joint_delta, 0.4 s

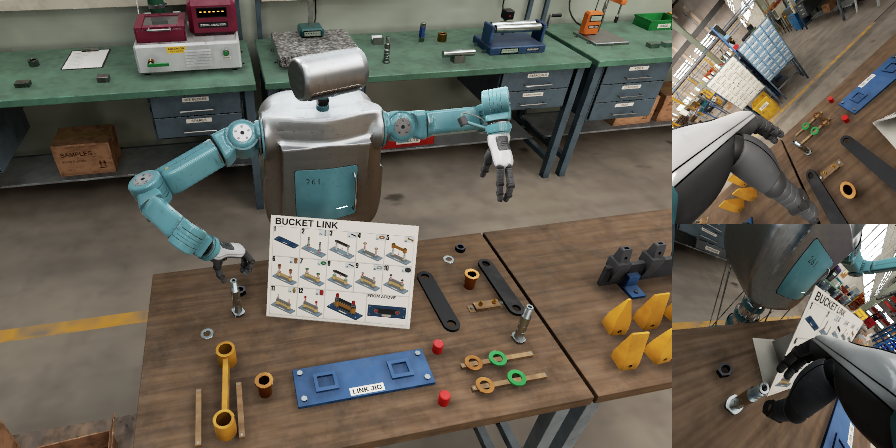R joints 58 67 -49 102 114 -92 -81, 383 -308 165, 0 0 -100, -40 92 0, 44, tips 15 17 124, 24 76 126, 7 76 125. L joints 33 90 12 121 90 -90 31, 394 408 381, 0 0 -100, -100 0 0, 96, tips 15 12 123, 21 -106 124, 4 -106 125. Torso joints 307. Base. Camera 1394 -247 1118, -77 17 -62, 20 98 2

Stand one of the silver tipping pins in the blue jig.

R441510474492470562446501t500499500i500500500m500500500 L500502500500501501500500
